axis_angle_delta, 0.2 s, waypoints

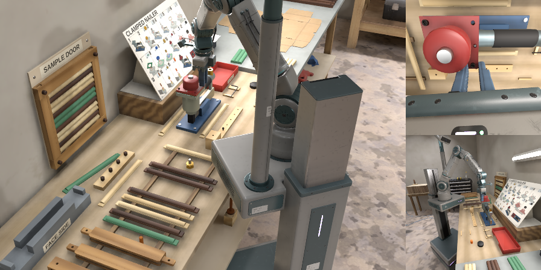R 492 141 191, 0 0 -100, 80 -61 0, 17. Base. Camera -1114 654 1179, 77 -24 -59, -31 -95 -1

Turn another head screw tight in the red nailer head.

position: 0.1 -0.1 0.0; rotation: 0.00 0.00 1.00 15.5; gripper: 2.2
base: 0.0 0.0 0.0
